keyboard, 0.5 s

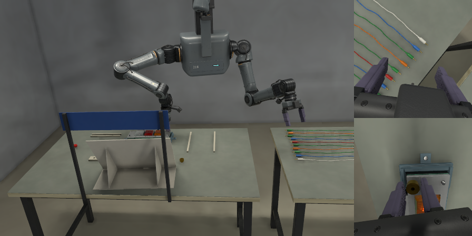R -125 893 1865, 0 100 0, 2 0 -100, 31. L 607 771 1582, 16 91 -39, -93 0 -37, 94. Base. Camera 958, -3 40 91, 100 7 0

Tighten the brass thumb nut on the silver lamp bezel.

R> w1 q43 x15
